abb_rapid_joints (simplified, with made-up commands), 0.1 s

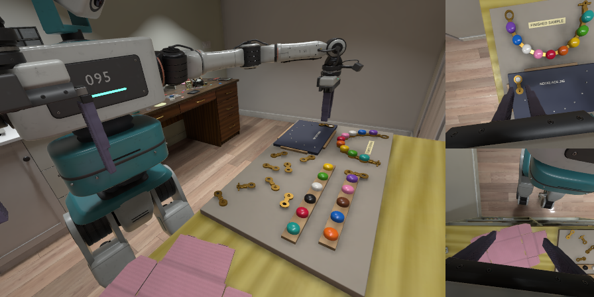R joints 108 41 -76 126 -63 102 -91, 305 -139 1053, 0 0 -100, 0 100 0, 128. L joints 77 83 -75 49 -92 90 -25, 346 729 890, 0 0 -100, 15 -99 0, 31. Torso joints 333. Base. Camera 666 -126 1221, -67 58 -47, 69 71 -10
T_ROB_R: MoveAbsJ [108.5,41.1,-76.3,125.5,-63.1,102.1,-90.9], v10, fine, tool0;
T_ROB_R: g_MoveTo 128.0;
T_ROB_L: MoveAbsJ [76.6,82.8,-75.3,49.4,-92.3,90.0,-24.7], v10, fine, tool0;
T_ROB_L: g_MoveTo 31.3;
Set_torso [333.5];
Set_base [0.0,0.0,0.0];

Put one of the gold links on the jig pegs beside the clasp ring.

T_ROB_R: MoveAbsJ [108.4,41.1,-76.3,125.5,-63.2,102.1,-90.9], v10, fine, tool0;
T_ROB_L: MoveAbsJ [77.0,83.0,-74.8,54.0,-92.7,90.8,-23.3], v200, fine, tool0;
